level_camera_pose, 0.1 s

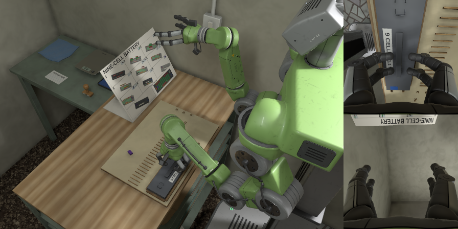R -18 661 1047, -84 18 51, -52 0 -85, 126, tips 18 -74 147, 18 74 147, -18 74 147, -18 -74 147. L -2 1063 667, 0 100 1, -86 0 51, 27, tips 18 21 130, 18 -22 131, -18 -21 130, -18 21 131. Base. Camera 1120, 0 75 67, 100 0 0
R495665512416518551448500415126t500500500i500500500m500500500r500500500 L499766417500600501414500551027t500500500i500500500m500500500r500500500 B500500500

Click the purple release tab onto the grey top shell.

L493764420505600504417501555030t500501500i500498500m500498500r500502500
